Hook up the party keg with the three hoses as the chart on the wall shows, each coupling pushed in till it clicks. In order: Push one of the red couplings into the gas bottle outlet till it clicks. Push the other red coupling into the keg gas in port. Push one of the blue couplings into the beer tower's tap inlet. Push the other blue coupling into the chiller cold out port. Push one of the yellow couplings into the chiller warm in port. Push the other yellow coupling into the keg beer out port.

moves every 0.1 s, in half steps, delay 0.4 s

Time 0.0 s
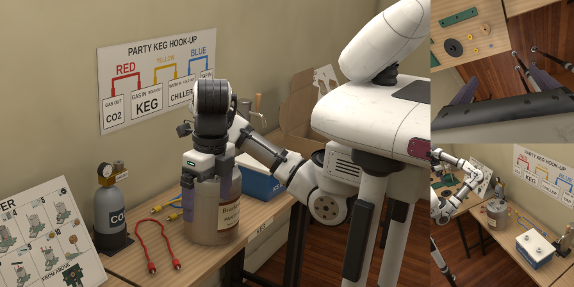C521 R500623470500600499560500580110e504601553

hold
R498502501
R488512505499502496500e505500510
R474530511499506491500e511502524
R454550521496512486500e519504539
R437570535493518483500e530506553
R423590554489524480500e540510567
R412606576485528481500e549514573
R409616600482532484500e558514578
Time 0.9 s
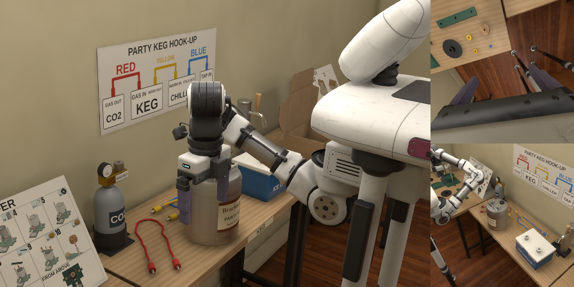C521 R496627472504600499562499579110e505601557

R412624624481536488500e568512579
R423628642483538493500e572512574
R439626653487538496500e575512569
R459616655490536499500e572512560
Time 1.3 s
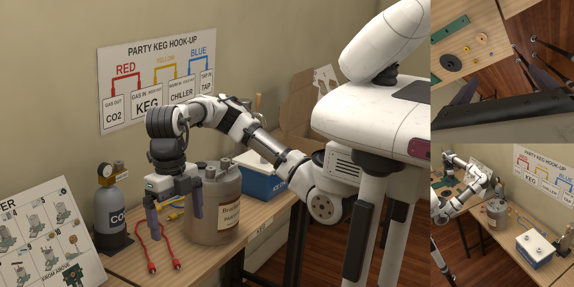C521 R480646484517598489574495567110e515604572

R475600643491532501500e567508548
R491580619494524505500e556506536
R498556587499518504500e542504525
R500530548499510502500e521500513
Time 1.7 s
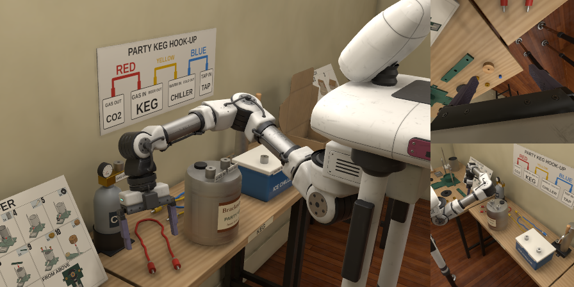C521 R466672513517595473589497546110e529607586

R499512518
hold
hold
hold
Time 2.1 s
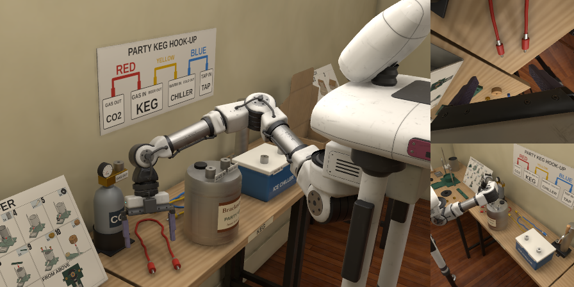C521 R464687536511594468595500531110e538608591

hold
R501516498502500501460
R501534498500500500460
R501550496500500500460
R499554498500500500460
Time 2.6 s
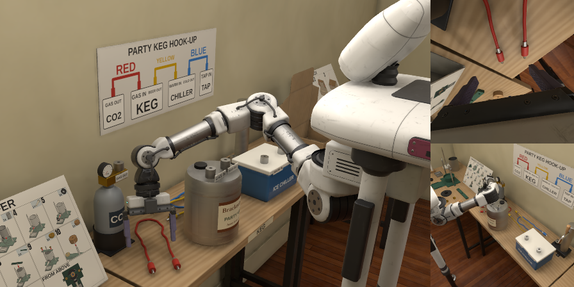C521 R464688537511594467595500531110e538608591

R499552496500498500460
R499546498500498500467
R501540498
R501534498
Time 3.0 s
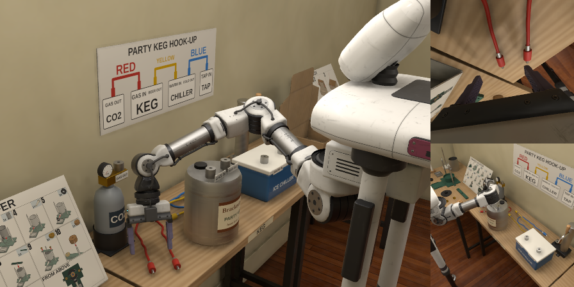C521 R464696536511594468595500531077e536612592

R501526498
R501518498
R501510498
hold
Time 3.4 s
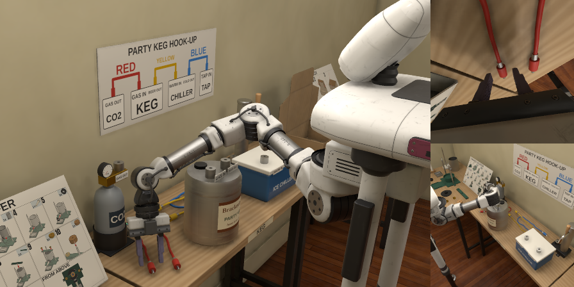C521 R464705536511594468595500532044e534617592

R500500500
hold
hold
hold
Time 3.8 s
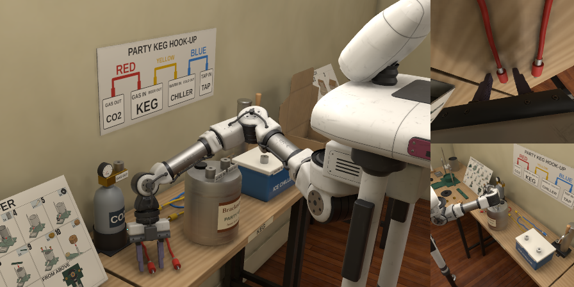C521 R464707535511594468595500531044e533618592

hold
R500500500500500500460
R500500500500500500460
R500500500500500500460
hold
R500500500500500500470
hold
R500484500501498502500
R499456502506496508500
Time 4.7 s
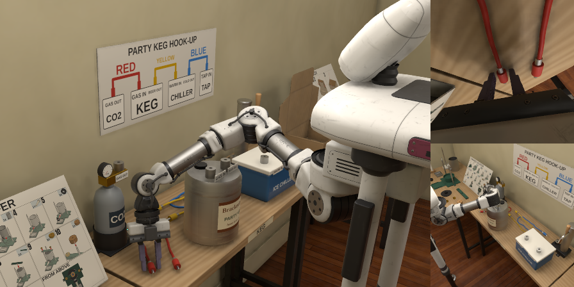C521 R464707535511594468595500532019e533618592

R504424507510492514500
R513400519517486520500e552444508
R523390528520482523500e572472524
R531388537523482528500e582494531
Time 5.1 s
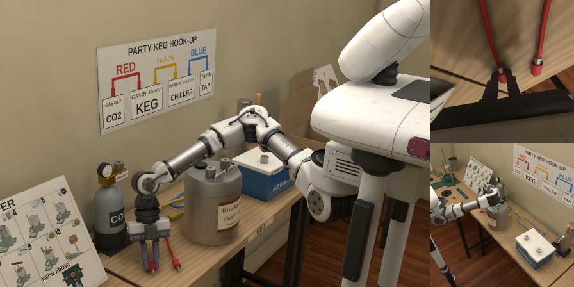C521 R464704535509595469594501533018e534616592

R533388542527482529500e585500530
R537388545529480530500e585496524
R538388547531480530500e587492518
R538388547532480533500e595478510
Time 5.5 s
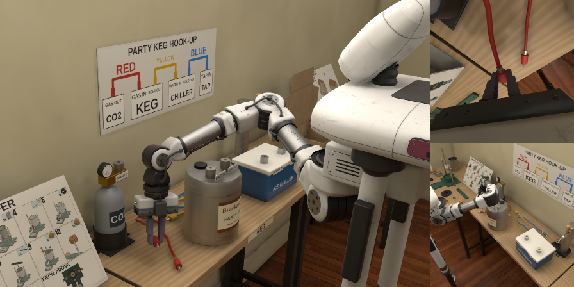C521 R468682541496598482589512544018e548608596

R536388547534480533500e588490508
R534386548535478536500e582502504
R524386551536478538500e583504502
R509390553540478539500
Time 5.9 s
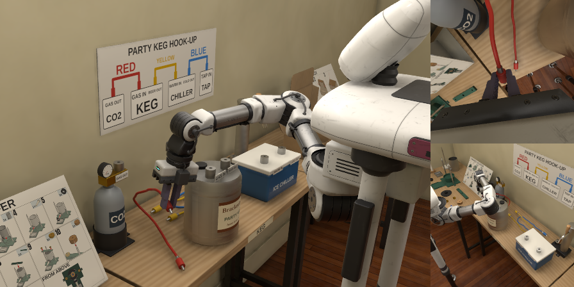C521 R475659550474597501579520559018e566606600

R476406551540478541500
R431436548538476539500
R396466546535476536500
R377490540530478532500
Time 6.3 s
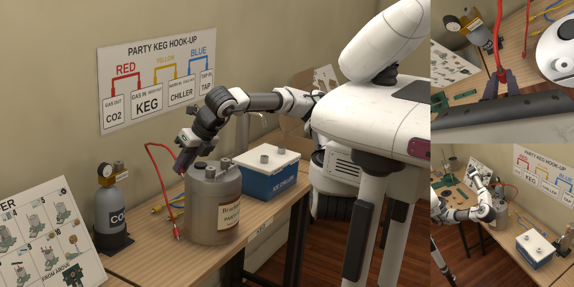C521 R481635560449584519563522575018e583606600

R374504535526478531500
R376514529525480528500
R388522524523482526500e444552512
R404526521523484522500
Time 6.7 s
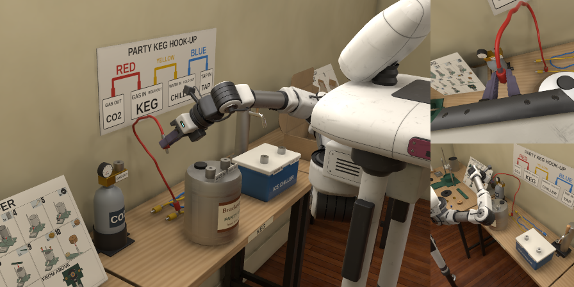C521 R463626570427562527545515588018e581609601

R429532514519484518500
R456538507516486517500
R480534502511490512500
R494520500
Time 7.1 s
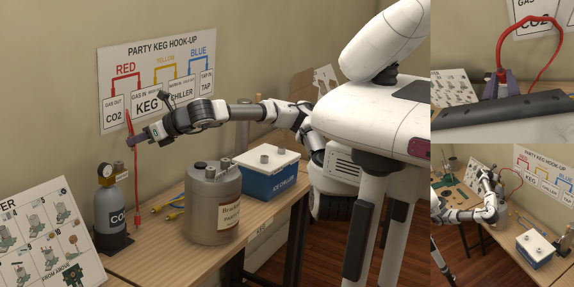C521 R440630575414544525531506595018e569618603

hold
R500500500500500500500
hold
hold
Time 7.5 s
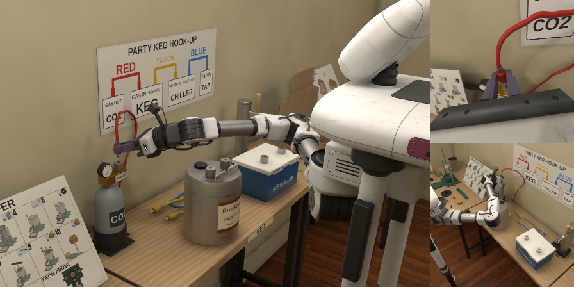C521 R434636576409535522524500597018e568626605

hold
hold
hold
hold
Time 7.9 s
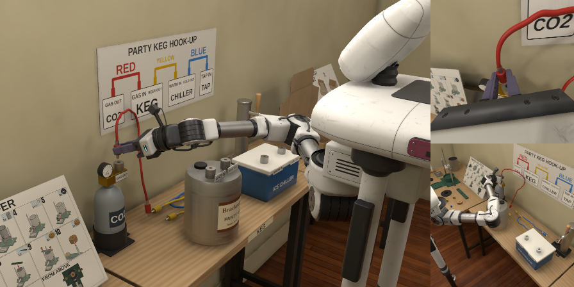C521 R434636576409535522524500597018e568626605

hold
hold
hold
hold
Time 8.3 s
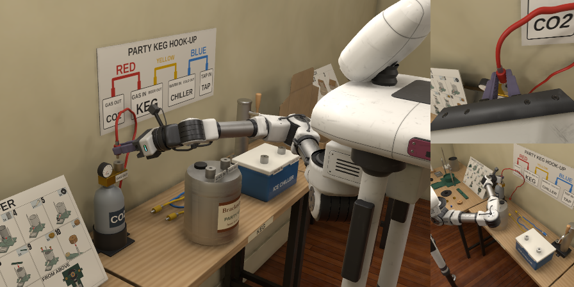C521 R434636576409535522524500597018e568626605

hold
hold
hold
hold
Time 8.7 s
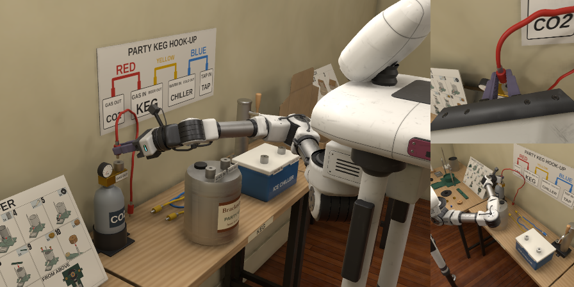C521 R434636576409535522524500597018e568626605

hold
hold
hold
hold
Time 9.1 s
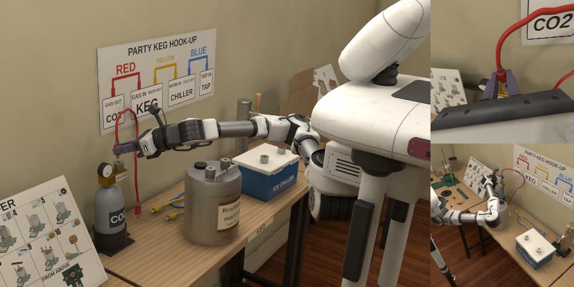C521 R434636576409535522524500597018e568626605

hold
hold
hold
hold
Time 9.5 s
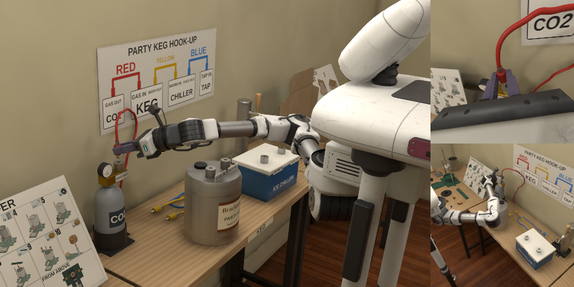C521 R434636576409535522524500597018e568626605

hold
hold
hold
hold
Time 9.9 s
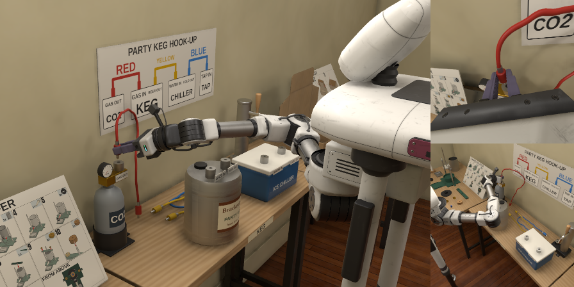C521 R434636576409535522524500597018e568626605

R502504501498500493500
R504506501498500487500
R506508502497500489500
R506512502
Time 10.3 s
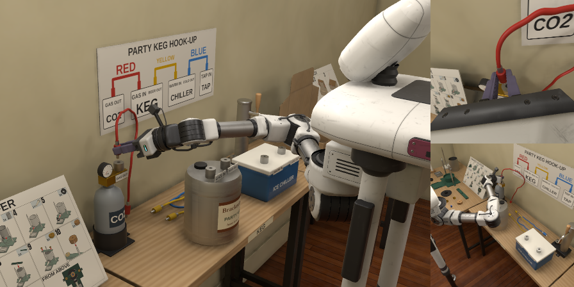C521 R434636576409535522524500597018e568626605

R504516501
R502520501
R500524500
R500528500
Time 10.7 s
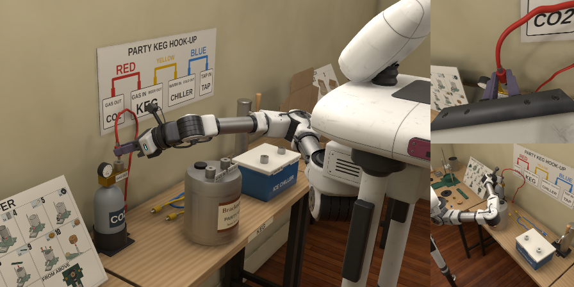C521 R435638577411541522524501597018e568623604

R500536500
R499542502
hold
R498544501
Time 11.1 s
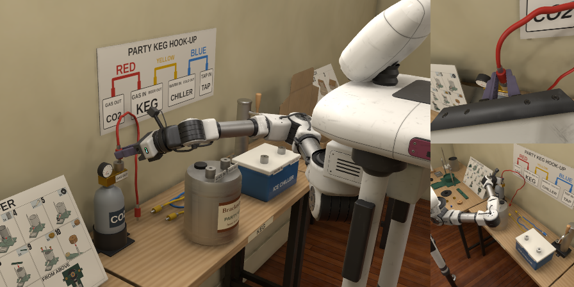C521 R436639577410538522524500597018e568626605

hold
hold
hold
hold
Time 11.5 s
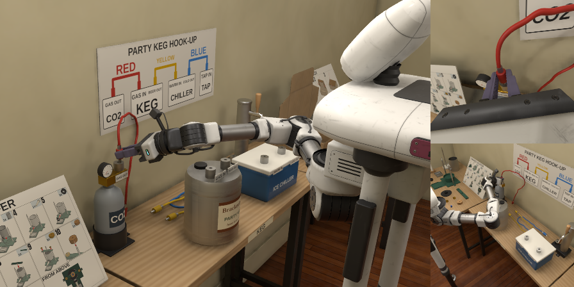C521 R436639577409535522524500597018e569628605

hold
hold
hold
hold
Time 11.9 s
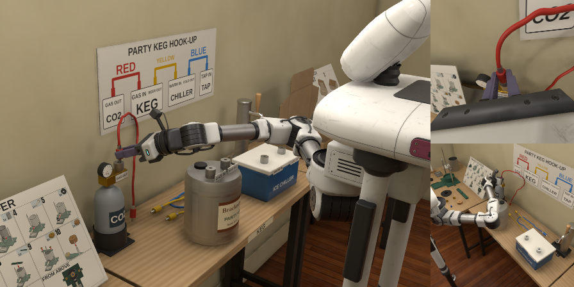C521 R436639577409535522524500597018e569628605

hold
R498536501
R498526501
R498516501
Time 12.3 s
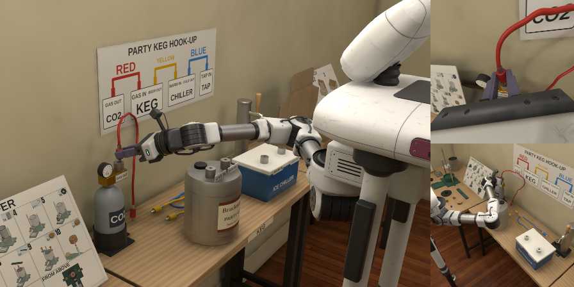C521 R436639577409535522524500597018e569628605

R498504501
R500494500
R500484500
R500478500
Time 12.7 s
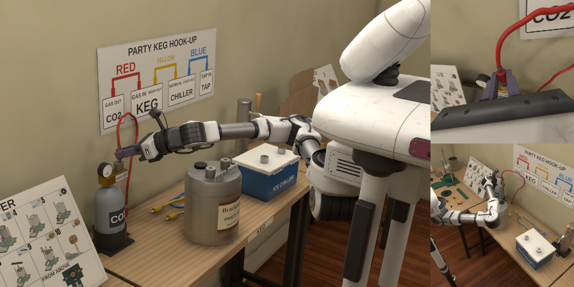C521 R436639577410538522524500597018e569626605

R500482500
hold
hold
hold
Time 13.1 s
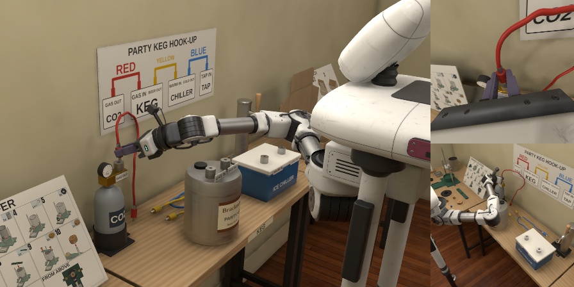C521 R435637577411541522524501597018e568622604

hold
hold
hold
hold
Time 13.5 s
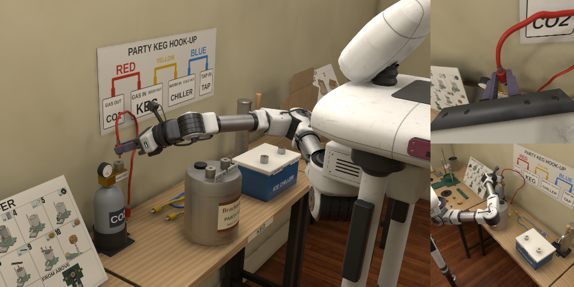C521 R435636577411541522524501597018e568621604

hold
hold
hold
R499508502
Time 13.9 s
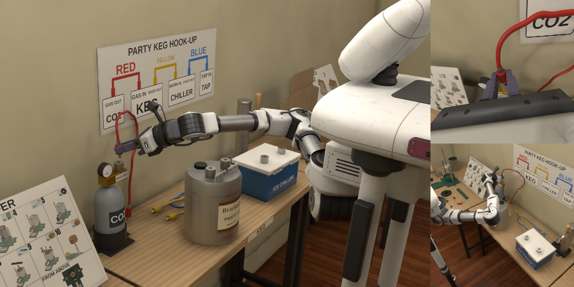C521 R435636577411541522524501597018e568621604

R499516502
R499522502
R502524501
R502526501
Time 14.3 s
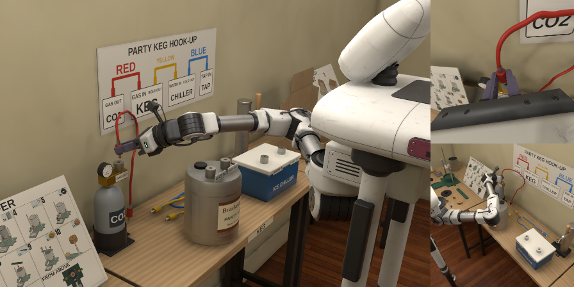C521 R435636577411541522524501597018e568622604

R500528500
R500536500
R500542500
hold
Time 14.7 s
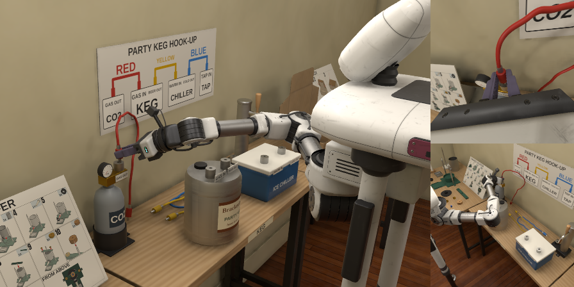C521 R435639577411539522524500597018e569625604

hold
hold
hold
hold
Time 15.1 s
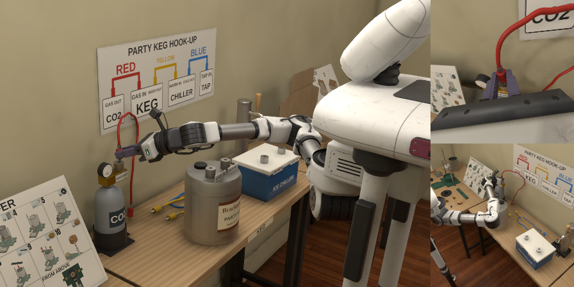C521 R436639577409535523524500597018e569628605

hold
hold
hold
hold
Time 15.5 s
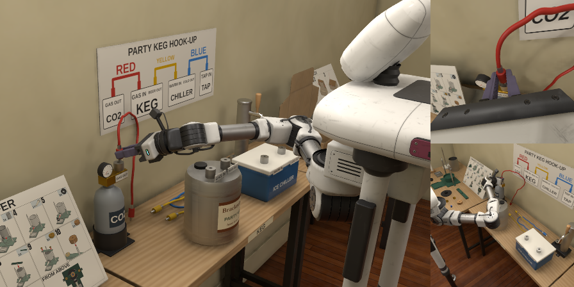C521 R436639577409535522524500597018e569628605

hold
hold
R498536501
R498526499
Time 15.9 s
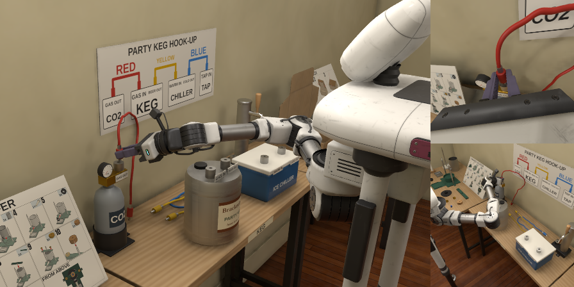C521 R436639577409535522524500597018e569628605

R498514499
R498502499
R500492500
R500484500
